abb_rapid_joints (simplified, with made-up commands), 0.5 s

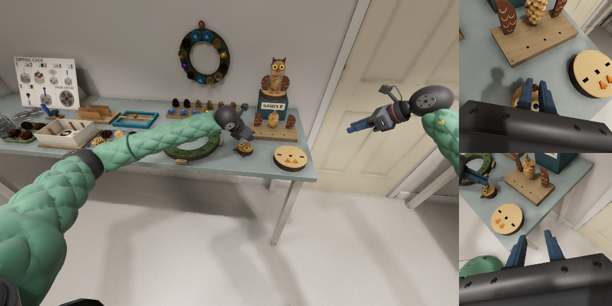R joints 36 54 -19 108 -96 79 -23, 788 -369 188, 39 55 -74, 82 -57 0, 34. L joints 60 37 -67 110 -129 62 27, 819 17 78, 50 -44 -74, -66 -75 0, 13. Torso joints 640. Base. Camera 145 10 586, 73 11 -67, 15 -99 0
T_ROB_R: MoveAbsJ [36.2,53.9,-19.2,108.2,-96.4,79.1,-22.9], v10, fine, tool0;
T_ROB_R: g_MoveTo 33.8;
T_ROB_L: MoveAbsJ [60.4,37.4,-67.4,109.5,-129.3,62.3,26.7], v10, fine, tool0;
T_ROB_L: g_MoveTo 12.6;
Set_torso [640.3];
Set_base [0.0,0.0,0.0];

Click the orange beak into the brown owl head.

T_ROB_R: MoveAbsJ [36.2,53.9,-19.2,108.0,-96.4,79.1,-23.0], v10, fine, tool0;
T_ROB_L: MoveAbsJ [58.7,40.9,-66.9,113.1,-129.2,61.8,26.9], v80, fine, tool0;
T_ROB_L: g_MoveTo 0.0;
Set_base [0.0,-0.1,0.0];
